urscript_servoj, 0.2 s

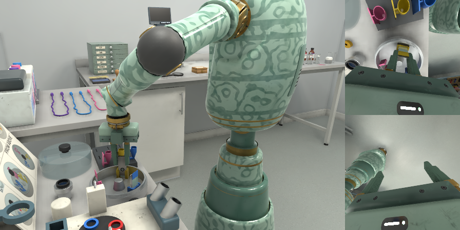R joints 84 12 85 119 52 125 6, 185 -570 290, 0 0 -100, 0 -100 0, 110. L joints 30 80 -63 115 84 -73 -8, 303 408 76, -1 0 -100, -92 -39 1, 25. Torso joints 399. Base. Camera -139 1014 483, 38 -86 -33, -91 -41 1
servoj([1.4732, 0.2034, 1.4913, 2.0744, 0.9000, 2.1833, 0.1127]) # right
rq_move(0) # right
servoj([0.5229, 1.3920, -1.0961, 2.0021, 1.4713, -1.2749, -0.1347]) # left
rq_move(198) # left
set_torso([0.399])
set_base([0.000, 0.000, 0.0000])

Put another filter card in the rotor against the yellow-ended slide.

servoj([0.5183, 1.3792, -1.0998, 1.9883, 1.4599, -1.2719, -0.1353]) # left
rq_move(205) # left
set_base([0.000, 0.000, -0.0001])
